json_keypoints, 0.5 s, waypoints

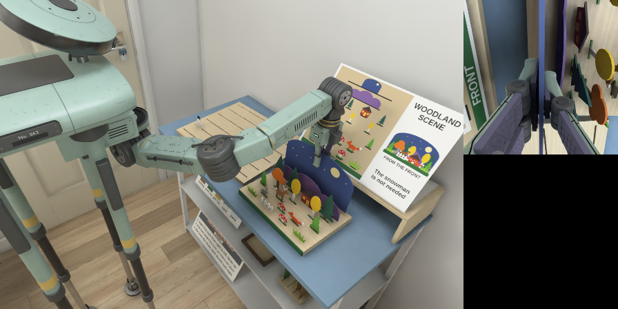R 687 -382 163, 0 0 -100, -100 0 0, 2. Base. Camera 3 -839 824, 46 62 -63, 81 -59 1
{"arm": {"points": [686.8, -382.3, 283.5, 698.1, -382.3, 163.5, 675.6, -382.2, 163.5]}, "base": [0.0, 0.0, 0.000]}

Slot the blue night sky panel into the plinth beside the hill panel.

{"arm": {"points": [689.1, -380.4, 278.0, 696.7, -381.9, 157.9, 676.7, -381.6, 158.2]}, "base": [-0.1, 0.0, 0.000]}
